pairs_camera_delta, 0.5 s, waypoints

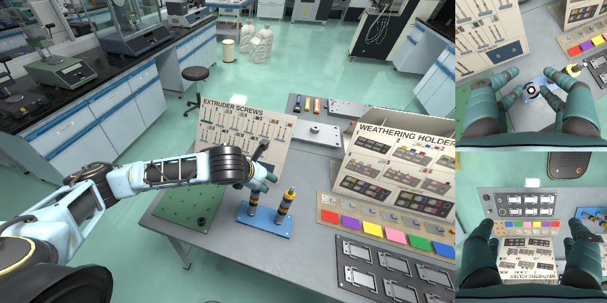R 502 125 233, 0 70 72, -95 -23 22, 112, tips 19 -66 131, 19 66 131, -19 66 131, -19 -66 131. L 97 73 555, 45 20 87, 71 50 -49, 37, tips 19 27 131, 19 -26 131, -19 -20 133, -19 21 133. Base. Head 19 46. Camera 687, 0 -70 -72

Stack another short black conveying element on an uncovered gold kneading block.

R: position x=+0 y=+0 z=+0 | L: position x=+0 y=+0 z=+0 rotation rx=-0.1 ry=-0.1 rz=+0.1 grip=+8 thumb thumb_x=+0 thumb_y=+5 thumb_z=+0 index index_x=+0 index_y=-5 index_z=+0 middle middle_x=+0 middle_y=-5 middle_z=+0 ring ring_x=+0 ring_y=+4 ring_z=+0 | base forward=+0 left=+0 turn_left=+0.0
